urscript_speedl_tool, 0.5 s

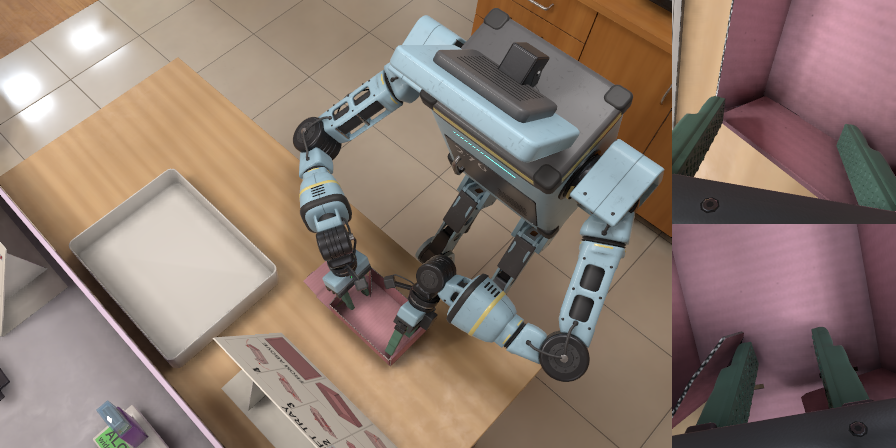R 7 1503 649, 24 94 -25, -71 0 -71, 41. L 107 1475 526, -35 83 -43, 53 56 64, 84. Base. Camera 1519, -3 87 50, 100 3 0

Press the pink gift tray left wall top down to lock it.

speedl(in_tool([0.000, 0.000, 0.000, 0.00, 0.00, 0.00]), a=5) # right
rq_move(157) # right
speedl(in_tool([-0.015, -0.001, 0.001, -0.05, -0.01, 0.00]), a=5) # left
rq_move(60) # left
set_base([0.000, 0.000, 0.000])
